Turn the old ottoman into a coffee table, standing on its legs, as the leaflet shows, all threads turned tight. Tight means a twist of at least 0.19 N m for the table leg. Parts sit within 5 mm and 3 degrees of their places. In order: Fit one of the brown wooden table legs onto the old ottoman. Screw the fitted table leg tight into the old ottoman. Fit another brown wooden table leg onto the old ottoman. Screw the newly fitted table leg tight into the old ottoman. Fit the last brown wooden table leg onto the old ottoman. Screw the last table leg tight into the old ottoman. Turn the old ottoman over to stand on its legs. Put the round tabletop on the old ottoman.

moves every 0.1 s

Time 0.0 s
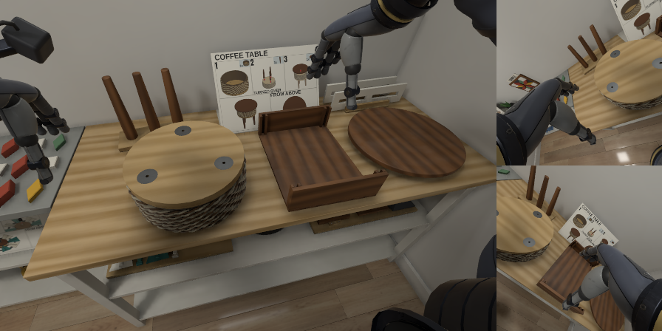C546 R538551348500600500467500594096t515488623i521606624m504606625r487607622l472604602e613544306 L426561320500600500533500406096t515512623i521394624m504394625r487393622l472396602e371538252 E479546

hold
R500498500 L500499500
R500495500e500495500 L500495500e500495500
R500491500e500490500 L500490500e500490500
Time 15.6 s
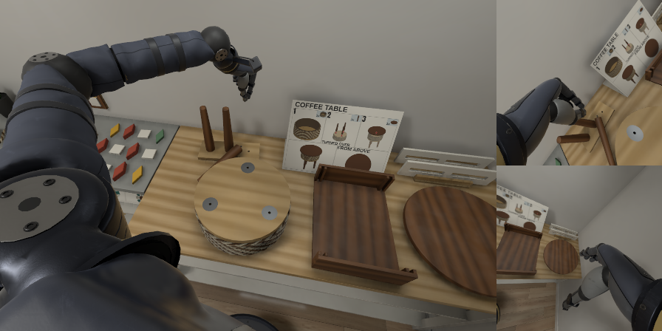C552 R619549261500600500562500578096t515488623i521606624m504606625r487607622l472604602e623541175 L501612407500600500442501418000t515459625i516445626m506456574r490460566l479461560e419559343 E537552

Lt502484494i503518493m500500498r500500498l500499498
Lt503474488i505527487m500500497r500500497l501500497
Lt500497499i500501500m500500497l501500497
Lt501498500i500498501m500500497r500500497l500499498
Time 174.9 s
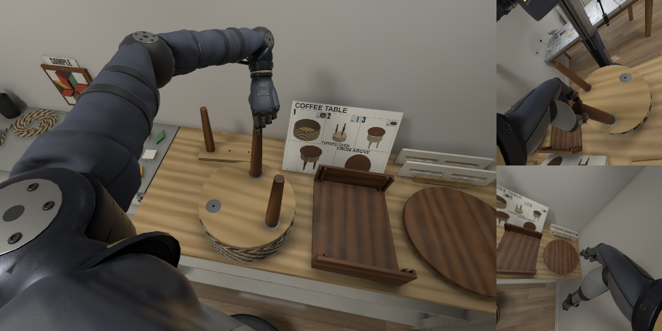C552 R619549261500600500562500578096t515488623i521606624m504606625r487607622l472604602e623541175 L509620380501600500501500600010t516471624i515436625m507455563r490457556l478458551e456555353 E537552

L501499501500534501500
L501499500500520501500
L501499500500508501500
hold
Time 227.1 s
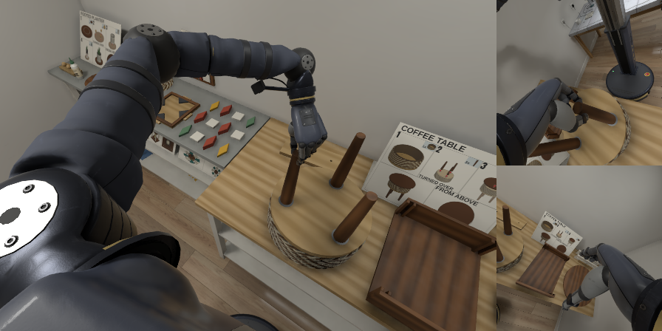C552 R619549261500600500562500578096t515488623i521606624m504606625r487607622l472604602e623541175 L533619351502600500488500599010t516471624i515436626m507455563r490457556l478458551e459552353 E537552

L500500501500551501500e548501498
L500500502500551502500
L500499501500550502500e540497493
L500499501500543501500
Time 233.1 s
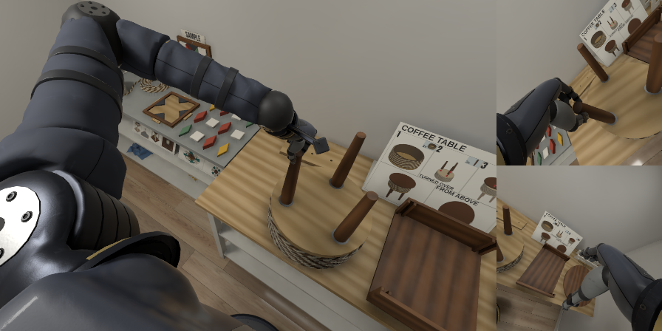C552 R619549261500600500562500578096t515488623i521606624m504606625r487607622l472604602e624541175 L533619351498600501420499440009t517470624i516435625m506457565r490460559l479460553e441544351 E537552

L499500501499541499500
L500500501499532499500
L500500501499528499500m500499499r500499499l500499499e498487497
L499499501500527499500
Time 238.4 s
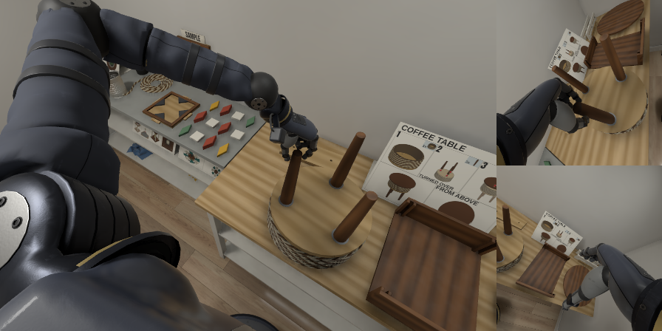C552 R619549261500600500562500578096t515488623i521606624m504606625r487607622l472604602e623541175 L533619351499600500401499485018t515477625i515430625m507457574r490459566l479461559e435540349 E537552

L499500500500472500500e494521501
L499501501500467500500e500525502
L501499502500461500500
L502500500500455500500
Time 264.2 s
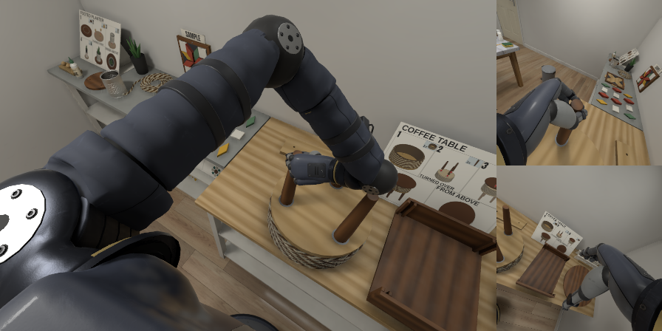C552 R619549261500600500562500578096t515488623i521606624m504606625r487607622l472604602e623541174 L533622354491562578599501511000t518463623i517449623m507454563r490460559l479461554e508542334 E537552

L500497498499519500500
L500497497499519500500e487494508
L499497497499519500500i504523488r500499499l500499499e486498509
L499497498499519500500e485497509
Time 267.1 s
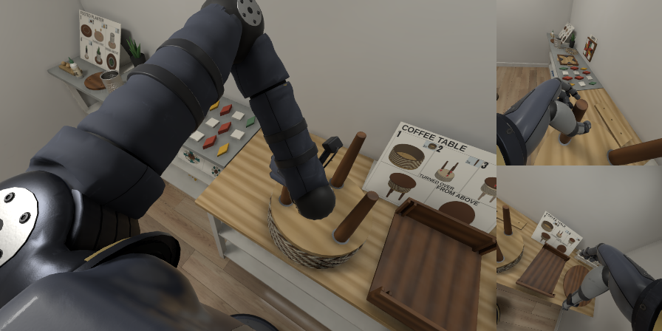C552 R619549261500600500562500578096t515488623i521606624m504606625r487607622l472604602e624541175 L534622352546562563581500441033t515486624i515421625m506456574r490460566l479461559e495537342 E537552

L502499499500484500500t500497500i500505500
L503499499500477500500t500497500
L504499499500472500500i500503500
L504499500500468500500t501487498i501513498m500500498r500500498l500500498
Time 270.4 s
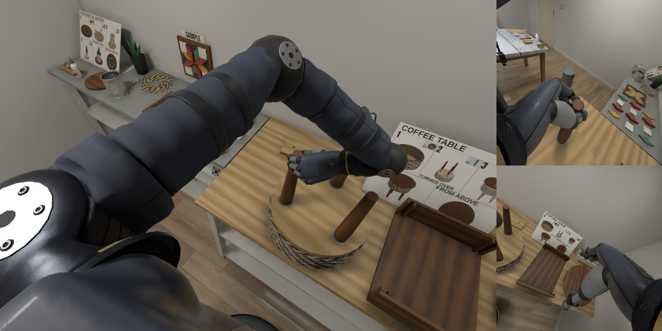C552 R619549261500600500562500578096t515488623i521606624m504606625r487607622l472604602e624541175 L532622353471562573593500537000t518464623i517446624m506456568r490460563l479461557e510549334 E537552

L501498501500518500500i506529484m500500497r500500497
L501497500500519499500m500500498r500500497l500500498
L501497499499519499500t500472487i505527485m500500498r500500497l501499498
L501497499499519500500
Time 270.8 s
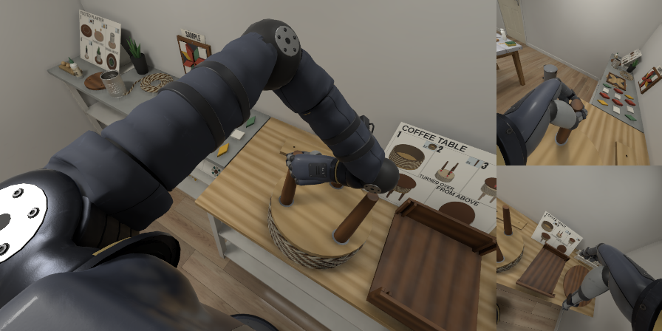C552 R619549261500600500562500578096t515488623i521606624m504606625r487607622l472604602e623541174 L533622354490562578599500513000t518463622i517449623m506455563r490460560l479460554e508544335 E537552

L501497498499519500500i505525487m500500499r500499497l500499498
L501497498499519500500
L501497497499519500500e488493507
L501497497499519500500i505523487r500499499l500499498
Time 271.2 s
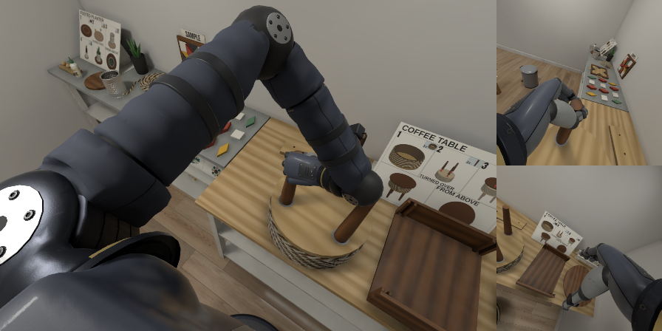C552 R619549261500600500562500578096t515488623i521606624m504606625r487607622l472604602e623541174 L534622354513562577599500483000t520462622i517450623m506454560r490459557l479459552e505541336 E537552

L500496497500519499500e485495509
L500496497500520499500e482498511
L500497497499519500500t497473487r499499499e481501511
L500497497499515500500
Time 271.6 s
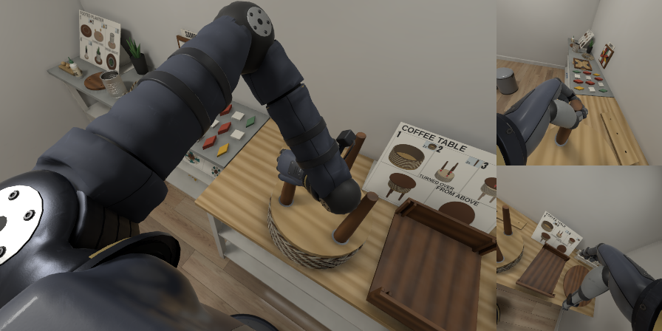C552 R619549261500600500562500578096t515488623i521606624m504606625r487607622l472604602e623541174 L535622354533562571591500458000t520461622i517450623m506455559r490458556l478458551e499541340 E537552

L499497497499510500500e488500506
L499497497500508500500
L499498497500507500500
L499498497500508500500
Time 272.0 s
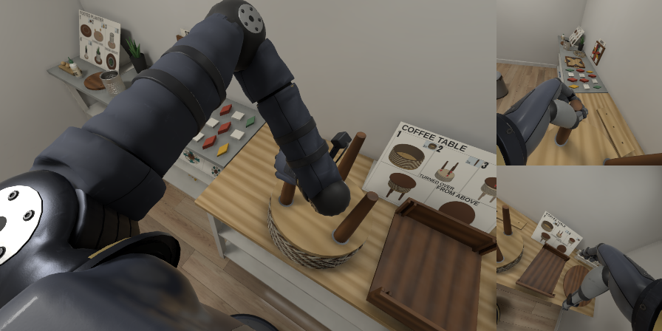C552 R619549261500600500562500578096t515488623i521606624m504606625r487607622l472604602e623541174 L535622354540562568586500449000t520461622i517450623m506455559r490458556l478458551e495541342 E537552

L499498497499508500500
L499498497499507500500
L499498497499507500500t496474487r500499500
L499498497499508500500
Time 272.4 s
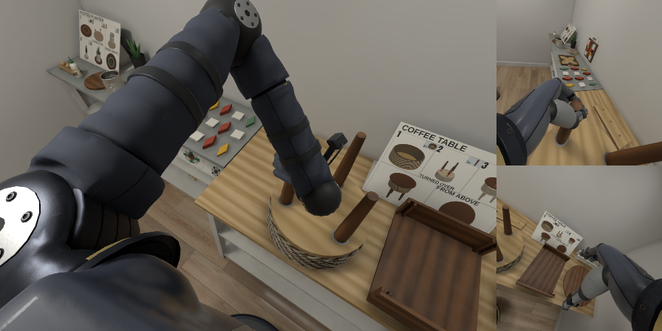C552 R619549261500600500562500578096t515488623i521606624m504606625r487607622l472604602e623541174 L535622353546562563581500441000t520461622i517450623m506455559r490457556l478458551e494539343 E537552

L498498497500508500500
L498498497500507500500
L498498497499506500500
L498498497499505500500
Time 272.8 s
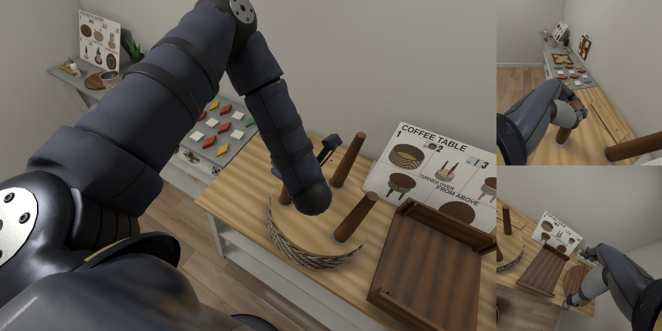C552 R619549261500600500562500578096t515488623i521606624m504606625r487607622l472604602e623541174 L535622353551562559575500434000t520461622i517450623m506455559r490457556l478458551e492537343 E537552

Lt495474487
hold
hold
L499499498t496486495i502513495m500500502
L499500499500501500500t501500500i500501500m500500501
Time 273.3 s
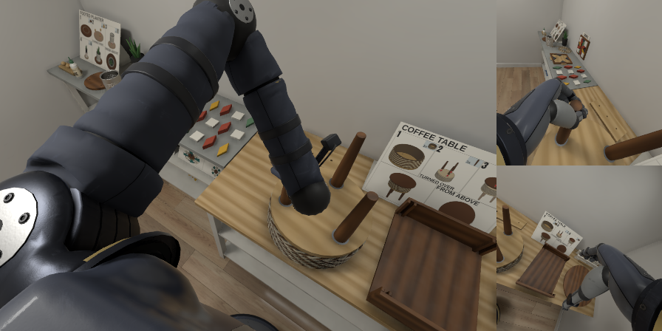C552 R619549261500600500562500578096t515488623i521606624m504606625r487607622l472604602e623541174 L536622353552562559575500434000t520462622i517449623m506455559r490457556l478458551e492537343 E537552

Lt500501500i500499500
L498500498t500502499i500498499
L497500496t499503499i500498499
L496500495t498508500i499490500m500502503r500501502l500501501
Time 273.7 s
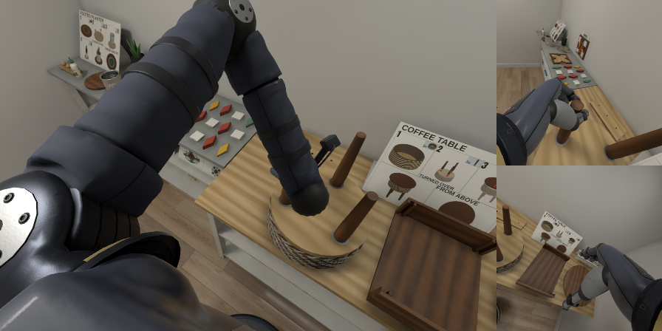C552 R619549261500600500562500578096t515488623i521606624m504606625r487607622l472604602e623541175 L535622353553562558574500433001t520466622i517444624m506455560r490457556l478458551e492537343 E537552

L495500495t496520502i499478501m500502506r500500504l501503503
L495500495t495527502i499468500m500501510r500501504l501502505
Lt496518501i499475500m500500508
Lt498508500i499491500m500500506r500503504l500500502
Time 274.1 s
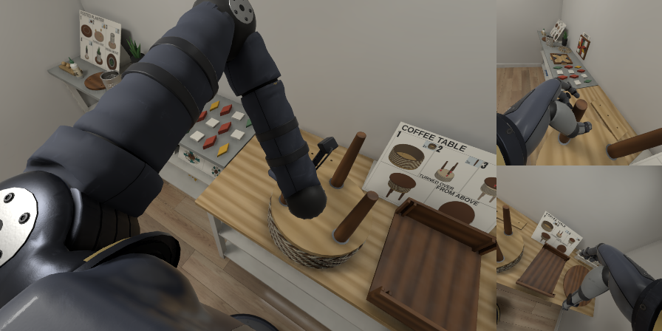C552 R619549261500600500562500578096t515488623i521606624m504606625r487607622l472604602e624541175 L534622352553562558574500433040t516490624i515413624m506457570r490458561l479461555e492537344 E537552

Li500502501m500500505r500502504l500500503
Lr500501504
L500498500r500500502l500500503
L500487500r500500502
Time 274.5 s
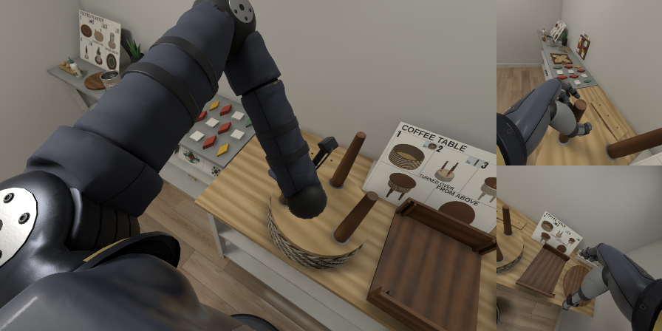C552 R619549261500600500562500578096t515488623i521606624m504606625r487607622l472604602e623541175 L534621352553562558574500433038t515490624i515417625m506457574r490460565l478461558e492537344 E537552

L500476500500498500500
L500476499497488502500
L502482499495478504500
L505487499493472504500
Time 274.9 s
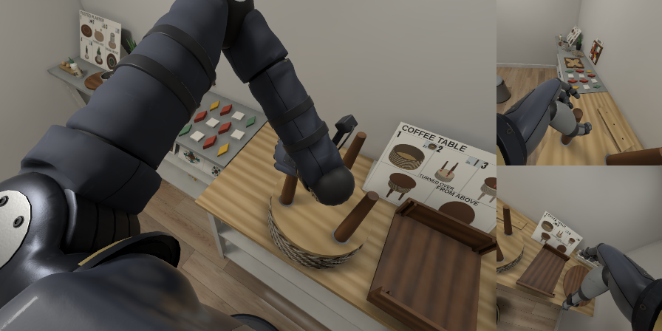C552 R619549261500600500562500578096t515488623i521606624m504606625r487607622l472604602e624541175 L534612352537567565587500451038t515490624i515417625m506457574r490460566l478461559e492532343 E537552

L505490500492468504500
L504492500490467503500e515500493
L503493500490468501500e514500493
L503492500491468500500e510505496
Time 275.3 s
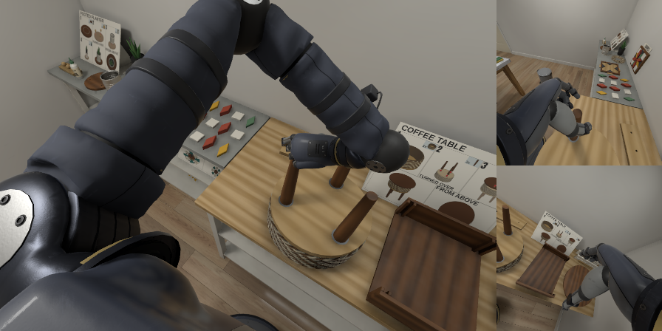C552 R619549261500600500562500578096t515488623i521606624m504606625r487607622l472604602e623541175 L534609351502577564600500497038t515490624i515417625m506457574r490460566l478461559e497533340 E537552

L501493500491468500500e505511500
L501493501491468498500e501511502
L501494502491468497500e498511503
L501494502491468496500e497509503
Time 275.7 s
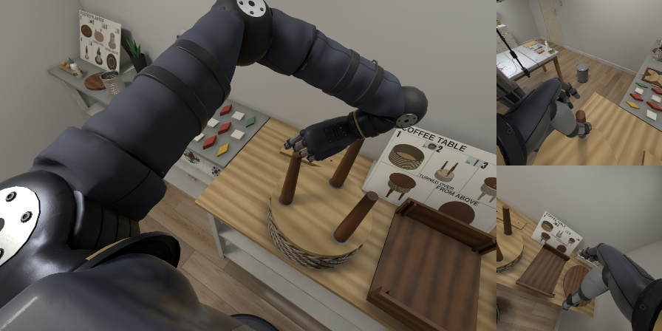C552 R619549261500600500562500578096t515488623i521606624m504606625r487607622l472604602e623541175 L534606351477585547590500544038t515490624i515417625m506457574r490460566l478461559e498537340 E537552

L500494501492468495500e494507504
L499494501493468494500e490507506
L497494501494467493500e485508509
L497495500494467492500e480505510
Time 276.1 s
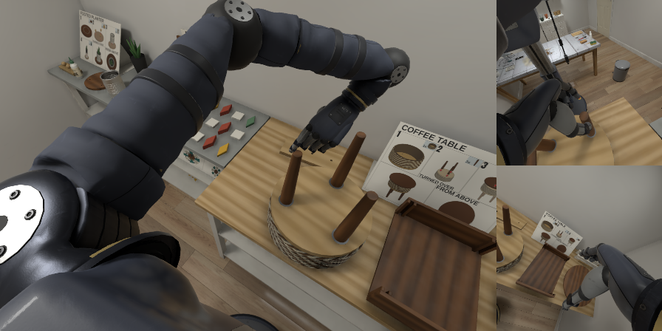C552 R619549261500600500562500578096t515488623i521606624m504606625r487607622l472604602e623541175 L533604350467592523558500582038t515490624i515417625m506457574r490460566l478461559e494540343 E537552

L497495500495468491500e475502511
L496495500496468491500e470501512
L495495499497468491500e464499512
L495495498499468491500
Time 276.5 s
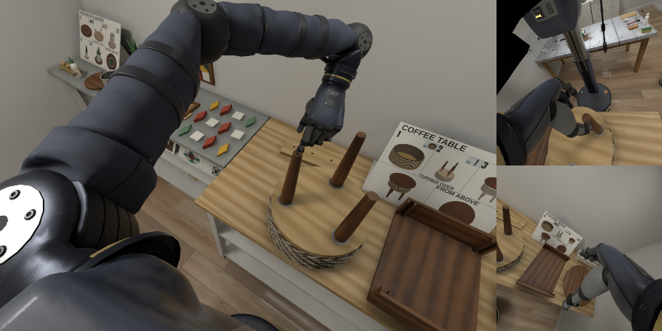C552 R619549261500600500562500578096t515488623i521606624m504606625r487607622l472604602e623541175 L532602349473596504513500599038t515490624i515417625m506457574r490460566l478461559e482541348 E537552

L494496497500468490500
L494496497501468490500
L493497496502468490500e448496504
L493498495503469491500e448495500
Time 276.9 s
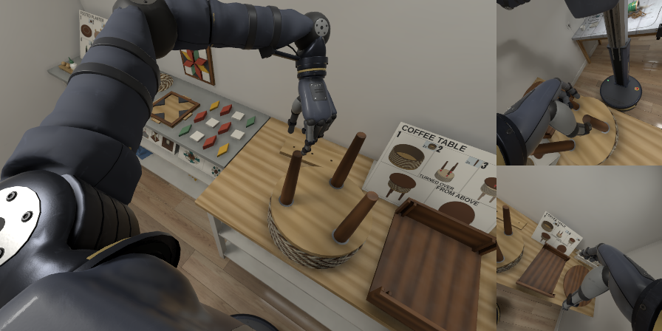C552 R619549261500600500562500578096t515488623i521606624m504606625r487607622l472604602e623541175 L530601348487599496466499594038t515490624i515417625m506457574r490460566l478461559e461540352 E537552

L493498494503470492500e448496496
L494498494503474493500e455498494
L495499494504479494500e463498493
L496500495503484496500e473499494
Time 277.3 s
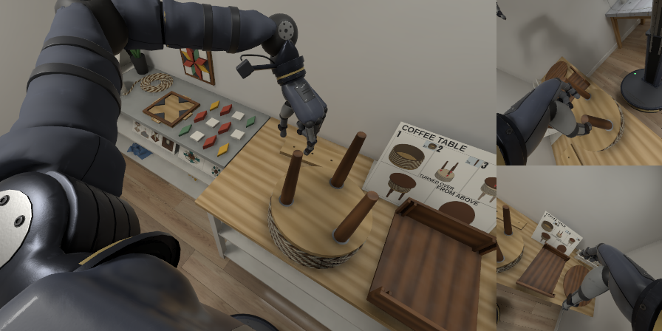C552 R619549261500600500562500578096t515488623i521606624m504606625r487607622l472604602e624541175 L528600345498600499435500576038t515490624i515417625m506457574r490460566l478461559e442538350 E537552

L497500496502489497500e480499495
L498500498501494498500
hold
hold
hold
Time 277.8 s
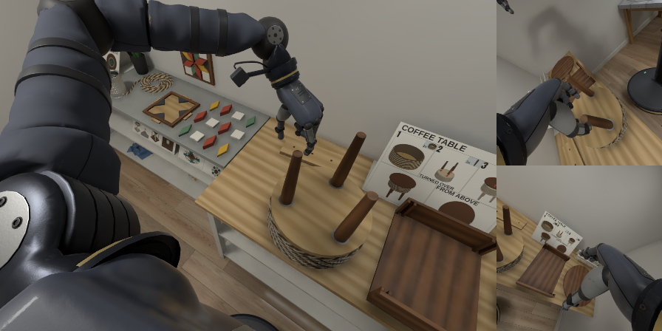C552 R619549261500600500562500578096t515488623i521606624m504606625r487607622l472604602e623541175 L528600345501600500429501570038t515490624i515417625m506457574r490460566l478461559e437538349 E537552

hold
hold
L499500500
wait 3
B502500504
B508500515
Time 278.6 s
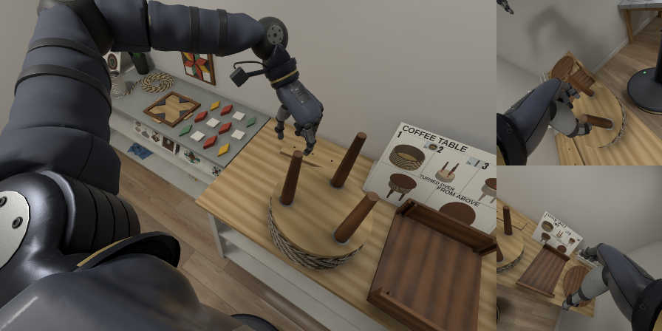C552 R619549261500600500562500578096t515488623i521606624m504606625r487607622l472604602e623541174 L527600345500600500429501570038t515490624i515417625m506457574r490460566l478461559e437539350 E537552

B516500532
L500502504 B524501548
R501501508 L500503506 B530502560
R500501508 L499502506 B533502567
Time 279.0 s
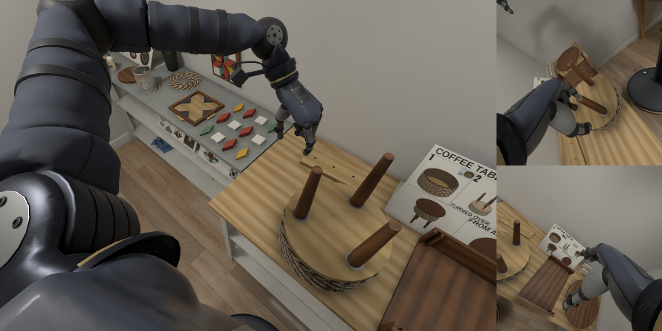C552 R619549261500600500562500578096t515488623i521606624m504606625r487607622l472604602e621541171 L527600345500600500429500570038t515490624i515417625m506457574r490460566l478461559e438539349 E537552

L498501503500499500500 B535502568
B534502566
B530502561
B525501550
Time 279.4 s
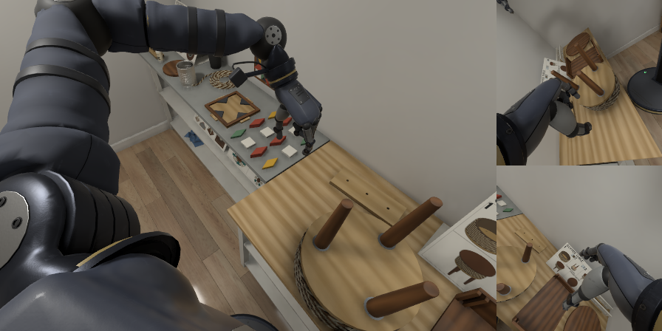C552 R619549261500600500562500578096t515488623i521606624m504606625r487607622l472604602e623541175 L527600345500600500428500570038t515490624i515417625m506457574r490460566l478461559e436538348 E537552

L500499498 B518501534
B509500518
R500499496 L501499497500501500500
R499499493 L500498495
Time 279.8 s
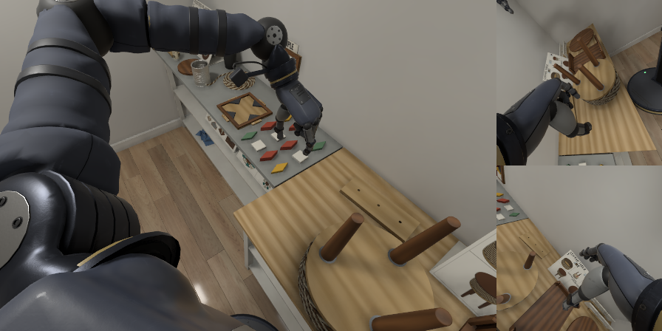C552 R619549261500600500562500578096t515488623i521606624m504606625r487607622l472604602e623541174 L527601345500600499429501570038t515490624i515417625m506457574r490460566l478461559e436539348 E537552

hold
hold
hold
hold
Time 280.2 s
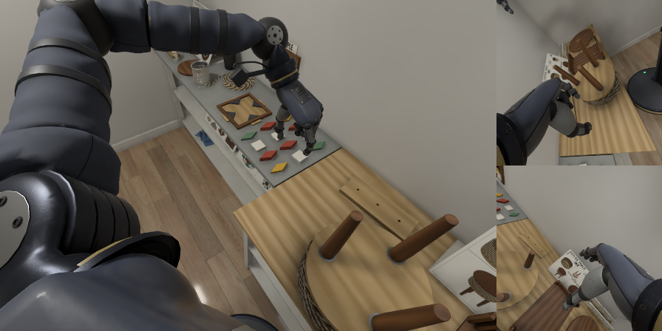C552 R619549261500600500562500578096t515488623i521606624m504606625r487607622l472604602e623541175 L527600345500600500429501570038t515490624i515417625m506457574r490460566l478461559e437539349 E537552

R500503501 L500503501
R500509499e500509500 L500509499e500509500
R500518497e500518500 L500517498e500518500
R500523499e500522499 L500523499e500523500
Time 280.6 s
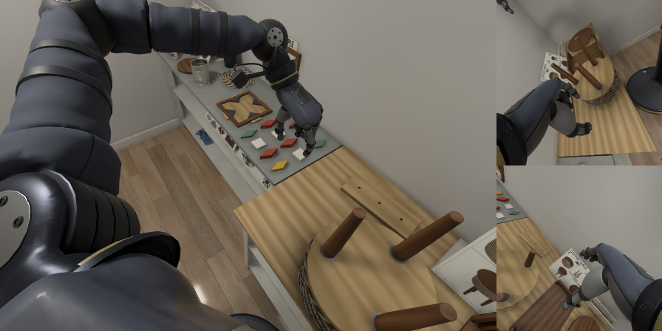C552 R619550261500600500562500578096t515488623i521606624m504606625r487607622l472604602e624541175 L528601345500600500429501570038t515490624i515417625m506457574r490460566l478461559e437538350 E537552

R500524501e500522499 L500524501e500523500
R500521502e500521500 L500522501e500521500
R500514501e500518502 L500514501e499517499
Re501510502
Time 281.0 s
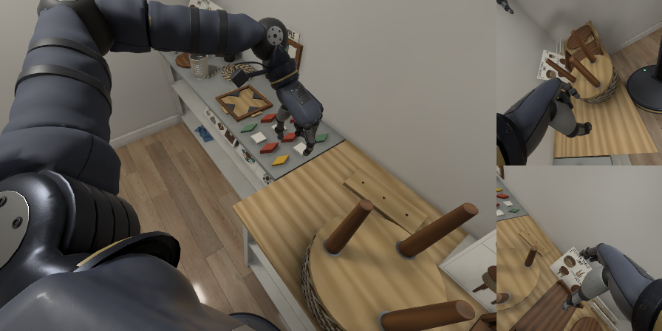C552 R619548261500600500562500578096t515488623i521606624m504606625r487607622l472604602e623540174 L527600345500600500429501570038t515490624i515417625m506457574r490460566l478461559e437538349 E537552

R499500498
hold
L499502499
hold
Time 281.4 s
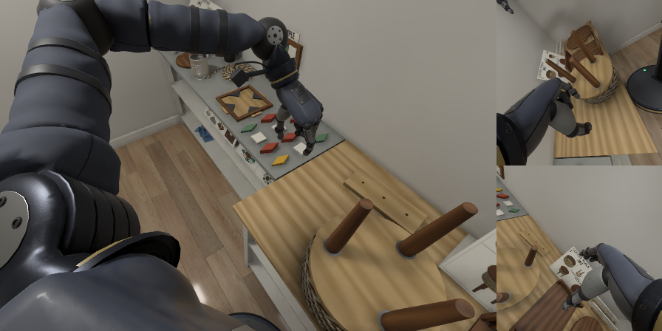C552 R619549261500600500562500578096t515488623i521606624m504606625r487607622l472604602e623542175 L527600345500600500429500570038t515490624i515417625m506457574r490460566l478461559e437538349 E537552

E497500
E479501
E448503
E413505
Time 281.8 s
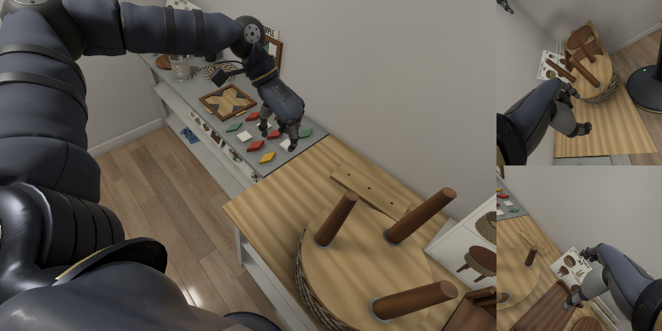C552 R614549275500600500552500585096t515488623i521606624m504606625r487607622l472604602e629541190 L513600348500600500421501561038t515490624i515417625m506457574r490460566l478461559e423538341 E530552

E384507
E367508
E365509
E378508
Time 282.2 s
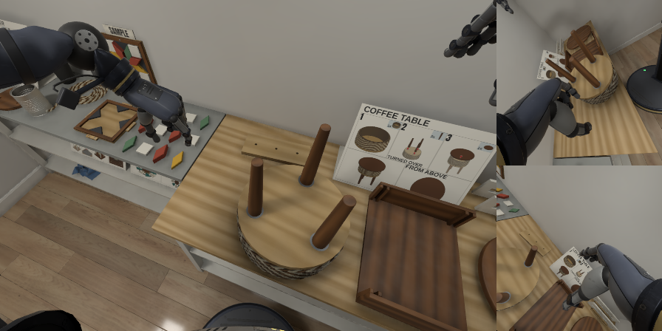C554 R574548330500600500500500600096t515488623i521606624m504606625r487607622l472604602e631541266 L450600339501600500401501511038t515490624i515417625m506457574r490460566l478461559e377538285 E499554

E404506
E440504
R500500500
hold
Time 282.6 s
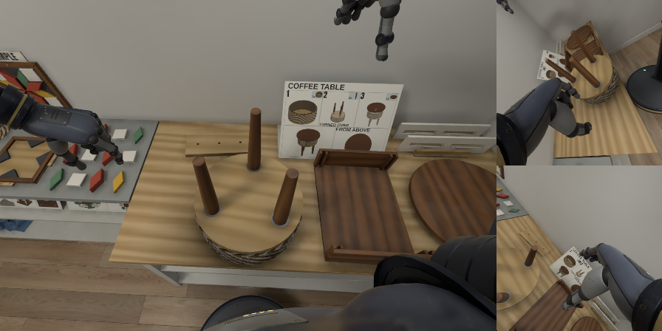C555 R545548347500600500473500596096t515488623i521606624m504606625r487607622l472604602e618540300 L424599322501600500401501484038t515490624i515417625m506457574r490460566l478461559e367537251 E483555

hold
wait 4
Lt508494501i501490500m500500505r500500501
Lt532478498i505470494m499492529r500500516l501502505
Lt550454485i510453483m498451551r497480544l497494529
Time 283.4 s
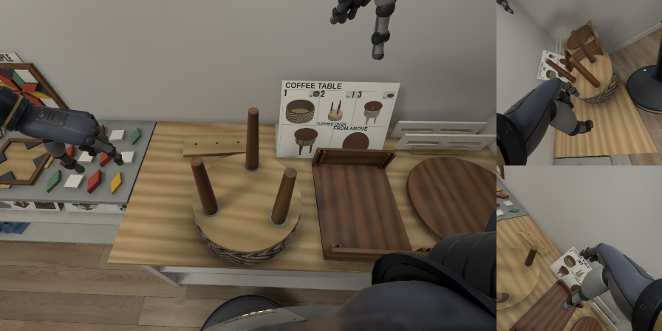C555 R545548347500600500473500596096t515488623i521606624m504606625r487607622l472604602e617540301 L423599322501600500401501483038t520487625i516411625m506457577r490460567l478461559e367537251 E483555

Lt544435466i514454475m499399528r491431550l485459545
Lt523443464i511469476m501397494r487394510l470425524
Lt503464475i509484484r490412482l474423493
Lt498487490i505492491m501478481
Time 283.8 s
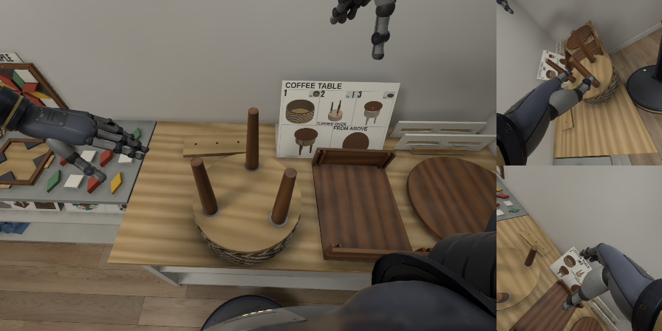C555 R545548347500600500473500596096t515488623i521606624m504606625r487607622l472604602e617540301 L423599322501600500401501483049t572422592i530359600m505355610r479375614l456407604e367537251 E483555

Lt497495498m500494493r499489488l499485487
Ll500496495
L500500500t499498499
Rt511507502i501506497m500503500 Lt500499499l500498498
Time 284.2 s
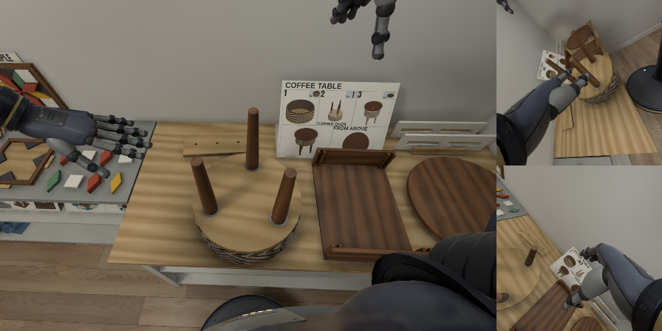C555 R545548347500600500473500596096t515488623i521606624m504606625r487607622l472604602e617540301 L423599322501600500401501483048t569413587i534355595m506343598r477352593l450377583e367537251 E483555

Rt538531501i505516493m500516497r499507498l499502499
Rt555564485i509530481m501533488r496520491l493507495
Rt545582466i511535472m502538481r493529485l488513490
Rt518570464i509525477m502532477r491531477l485517483
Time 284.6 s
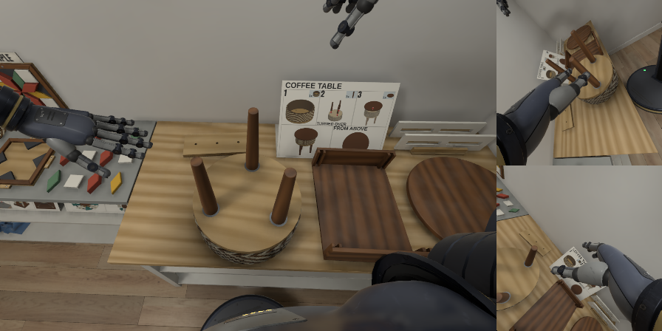C555 R545548347500600500473500596076t571545612i529633608m505638615r484626614l466610599e617540301 L423599322501600500401501483048t569412586i534355595m506343598r477352593l451376582e367537251 E483555

Rt499542474i505512487m501519483r494518484l487512486
Rt495518488i502506492r497510489l490506492
Rt496507496r499506492l494503494
Rt497502500
